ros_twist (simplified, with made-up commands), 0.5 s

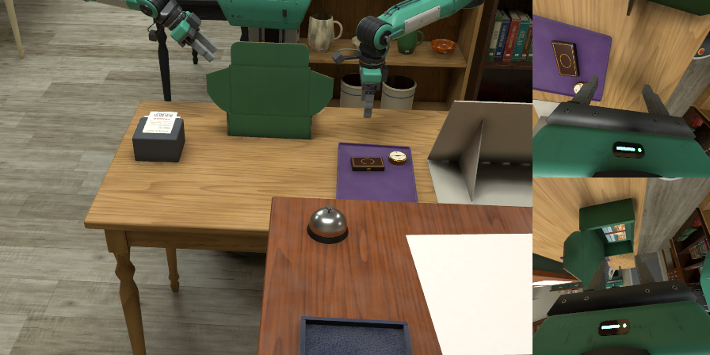R 477 -90 207, -6 70 -71, -99 -10 -1, 49. L 534 356 114, 0 -1 -100, -99 -11 0, 83. Base. Camera 2074 331 954, -80 -13 -58, -16 99 0

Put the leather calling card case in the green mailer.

right_twist: {linear: {x: 0.000, y: 0.000, z: 0.000}, angular: {x: 0.00, y: 0.00, z: 0.00}}
right_gripper: {position: 0.049}
left_twist: {linear: {x: 0.219, y: 0.036, z: -0.010}, angular: {x: 0.01, y: 0.01, z: 0.07}}
left_gripper: {position: 0.074}
cmd_vel: {linear: {x: 0.000, y: 0.000}, angular: {z: 0.000}}
